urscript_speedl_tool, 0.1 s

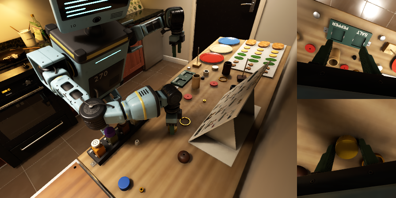R 54 621 516, 2 100 -1, 15 0 99, 52. L 135 438 962, 1 100 -1, 56 0 83, 58. Base. Camera 1479, -7 64 77, 99 10 0

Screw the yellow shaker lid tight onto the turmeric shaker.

speedl(in_tool([0.000, 0.000, 0.000, 0.00, 0.00, 0.00]), a=5) # right
rq_move(173) # right
speedl(in_tool([0.000, 0.000, 0.000, 0.00, 0.00, 0.00]), a=5) # left
rq_move(120) # left
set_base([0.000, 0.000, 0.00])
